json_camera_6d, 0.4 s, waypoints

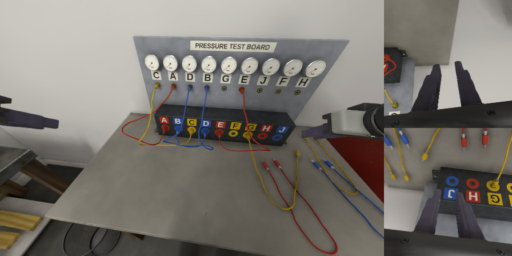R 387 21 412, 11 19 98, -99 -11 13, 26. L -394 -11 343, -4 14 99, -100 5 -5, 26. Base. Head -4 42. Camera 486, 0 -74 -67
{"right": {"position": [0.387, 0.021, 0.412], "rotation": [-0.132, 0.976, -0.171, -0.985, -0.111, 0.129], "gripper": 0.026}, "left": {"position": [-0.394, -0.011, 0.343], "rotation": [0.052, 0.989, -0.140, -0.998, 0.046, -0.046], "gripper": 0.026}, "base": [0.000, 0.000, 0.000], "head": [-0.069, 0.733]}

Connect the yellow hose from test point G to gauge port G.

{"right": {"position": [0.466, 0.095, 0.531], "rotation": [-0.414, 0.909, -0.050, -0.841, -0.361, 0.404], "gripper": 0.026}, "left": {"position": [-0.394, -0.011, 0.343], "rotation": [0.052, 0.989, -0.141, -0.998, 0.046, -0.046], "gripper": 0.026}, "base": [0.000, 0.000, 0.000], "head": [-0.071, 0.733]}
